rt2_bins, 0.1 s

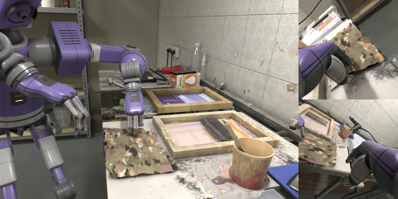R 512 41 145, 13 12 -98, 70 69 18, 41, tips 16 18 125, 21 75 126, 4 75 125, -12 76 122. L 404 290 15, 0 0 -100, -90 43 -1, 28, tips 15 -25 124, 23 -69 126, 6 -68 125, -10 -41 66. Camera 986 -98 387, -73 59 -34, 62 79 3

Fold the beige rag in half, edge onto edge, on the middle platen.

0 128 128 128 128 128 128 145 128 128 128 128 128 128 128 128 128 128 128 128 128 128 128 128 128 128 202 128 127 128 128 130 128 128 130 128 128 128 128
